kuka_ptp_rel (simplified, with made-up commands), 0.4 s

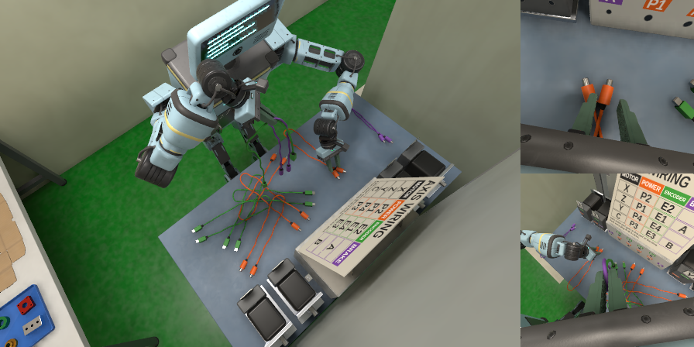R joints 139 31 -57 97 105 -96 27, 434 -80 546, 40 47 -79, 77 -64 0, 6. L joints 95 45 -90 114 46 -71 68, 532 180 55, 50 -6 -87, -13 -99 0, 31. Torso joints 440. Base. Camera 807 -381 1198, -37 23 -90, 64 76 -7

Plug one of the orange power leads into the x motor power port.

R: GRIP(0.2)
L: PTP_REL {A1 0.50, A2 -0.73, A3 0.19, A4 -1.66, A5 2.39, A6 -0.23, A7 -1.48}
